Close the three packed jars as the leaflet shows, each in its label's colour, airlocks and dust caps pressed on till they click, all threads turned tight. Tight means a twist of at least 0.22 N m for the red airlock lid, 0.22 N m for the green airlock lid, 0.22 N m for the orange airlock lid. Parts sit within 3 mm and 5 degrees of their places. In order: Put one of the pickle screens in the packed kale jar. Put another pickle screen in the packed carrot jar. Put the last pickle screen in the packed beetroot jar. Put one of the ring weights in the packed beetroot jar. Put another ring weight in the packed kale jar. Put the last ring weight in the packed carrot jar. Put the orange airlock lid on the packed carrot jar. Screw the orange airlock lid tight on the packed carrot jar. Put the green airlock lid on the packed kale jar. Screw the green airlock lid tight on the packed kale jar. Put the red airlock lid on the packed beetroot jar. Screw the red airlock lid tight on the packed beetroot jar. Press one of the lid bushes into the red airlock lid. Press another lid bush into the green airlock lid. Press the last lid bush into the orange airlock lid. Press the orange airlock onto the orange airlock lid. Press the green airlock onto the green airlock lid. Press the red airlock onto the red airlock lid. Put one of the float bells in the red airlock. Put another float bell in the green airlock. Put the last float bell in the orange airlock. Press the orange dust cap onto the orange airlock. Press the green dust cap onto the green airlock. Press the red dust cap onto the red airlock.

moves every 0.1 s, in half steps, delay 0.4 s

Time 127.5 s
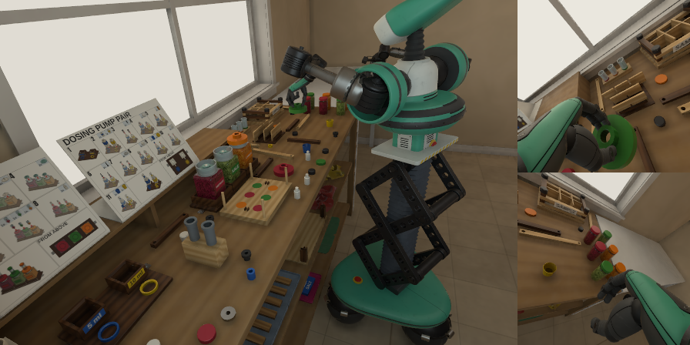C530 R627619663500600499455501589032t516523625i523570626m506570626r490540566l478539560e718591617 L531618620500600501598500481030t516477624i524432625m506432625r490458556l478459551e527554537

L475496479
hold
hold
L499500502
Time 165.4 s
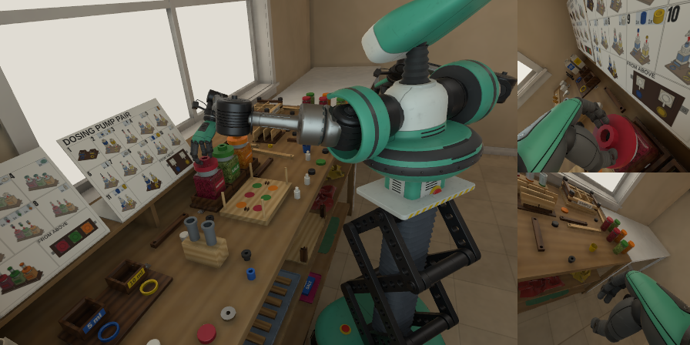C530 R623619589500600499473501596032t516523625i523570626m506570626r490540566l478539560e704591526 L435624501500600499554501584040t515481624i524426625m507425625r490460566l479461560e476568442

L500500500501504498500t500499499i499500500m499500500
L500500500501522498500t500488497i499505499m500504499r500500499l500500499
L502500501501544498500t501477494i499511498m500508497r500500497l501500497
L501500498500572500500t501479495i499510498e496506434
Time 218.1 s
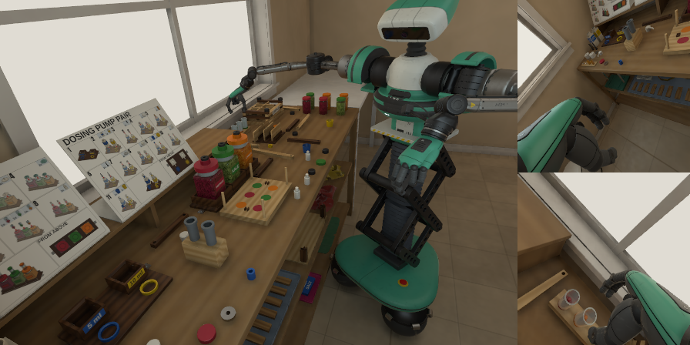C530 R453634659501600500401501517058t515510624i524583625m506583626r490540566l479539560e562578651 L586619420500600500585500553038t515480625i524427625m507427626r490460566l479461560e693575431

hold
hold
hold
R504518501t500506500i500495500m500495500
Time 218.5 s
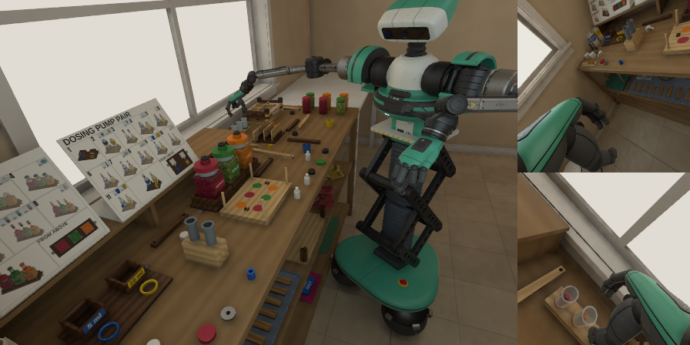C530 R452638661500600500401500517058t515510624i524583625m506583626r490540566l479539560e560582649 L586619420500600500585500553038t515480625i524427625m507427626r490460566l479461560e693575431

R506538502498500499500
R506552502i500495500m500495500
R502554501t500504500i500495500m500495500
R502548501t500504500i500495500m500494500
R500536500i500495500m500495500
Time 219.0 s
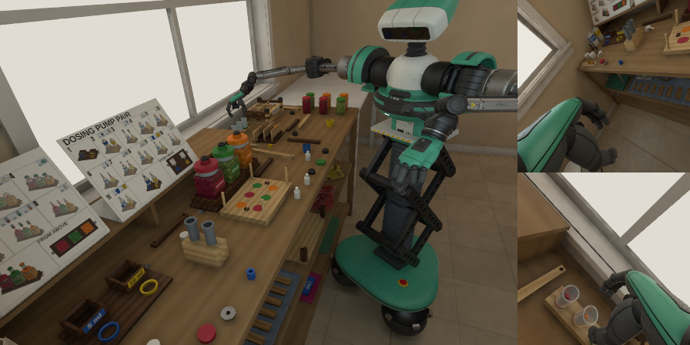C530 R453641661500600500401500517053t515512624i524581625m506581626r490540566l479539560e560582649 L586619420500600500585500553038t515480625i524427625m507427626r490460566l479461560e693575431

R500518500t500504500i500495500m500494500
Rt500504500i500495500m500494500
Rt500504500i500495500m500494500
Rt500504500i500495500m500494500
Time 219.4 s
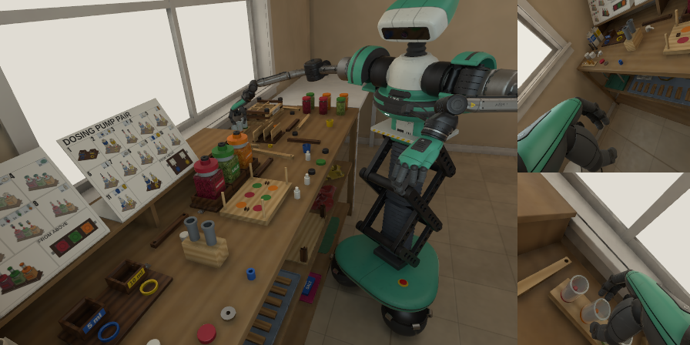C530 R453651661501600499401501517042t515518624i524575625m506574626r490540566l479539560e559585648 L586619420500600500585500553038t515480625i524427625m507427626r490460566l479461560e693575431

Rt500499500i500495500m500499499
Ri500495500
Rt500505499i500498499m500496498
Rt501517497i499496499m500492498r500500498l500500498
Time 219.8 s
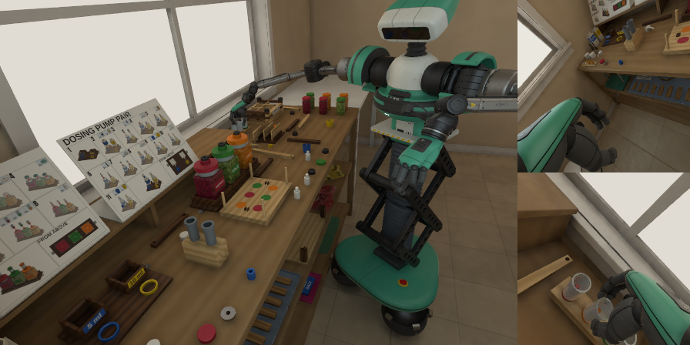C530 R453652661500600500402500517032t515521624i524569625m506568626r490540566l479539560e559586648 L586619420500600500585500553038t515480625i524427625m507427626r490460566l479461560e693575431

R502496501t501515497r500500497l501500497
R502478501t501516497i499495499m500492498
R500456500t501517496i499492497m500490496r500500497l501501497
R500426500500496500500t501518496i499491497m500489496r500500497
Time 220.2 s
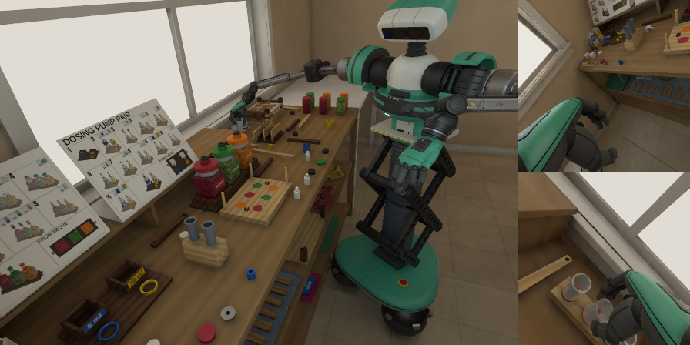C530 R453652661500600500402500517031t515521624i524566625m506567625r490540566l479539560e559586648 L586619420500600500585500553038t515480625i524427625m507427626r490460566l479461560e693575431

R503406499500492500500l500500498
R502392488500490500500i499493498r500500497l500500498
R504392476500488500500l500500498
R503398457500486500500t502520495i499492498r500501497l500501498
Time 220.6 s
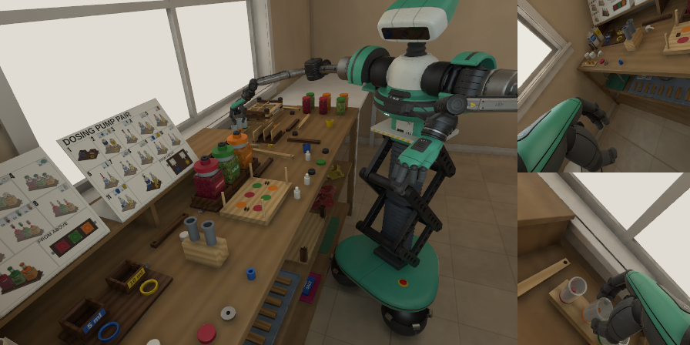C530 R453647661500600500401500517028t515523624i524566625m506567625r490540562l479540556e560584649 L586619420500600500585500553038t515480625i524427625m507427626r490460566l479461560e693575431

R505408439500484500500t502521495m499489496l500501498
R507426418498482499500t502523493i498490497m499487495
R507444406498482499500t502526493i498489497m499486495r499501499l500501499
R509464396500482500500l500501499
